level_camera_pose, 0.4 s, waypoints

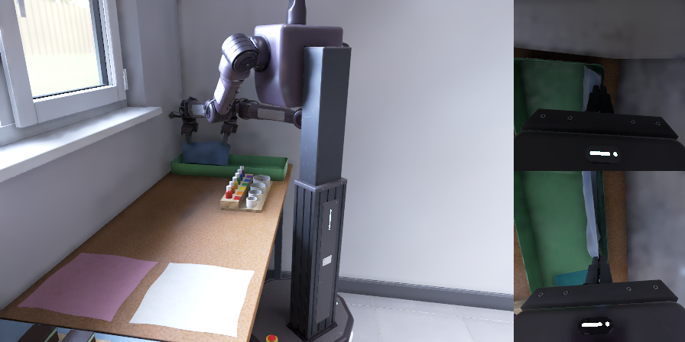R -162 476 1817, -24 94 24, 16 -21 96, 2. L -348 477 1847, -11 92 36, 16 -34 93, 2. Base. Camera 606, 0 33 95, 100 -1 0
R459619704476594524516479596002 L413619712489592536516466593002 B500500500

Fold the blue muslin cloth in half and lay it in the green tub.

R459627701476594524516479596003 L412627709488593536516466593003
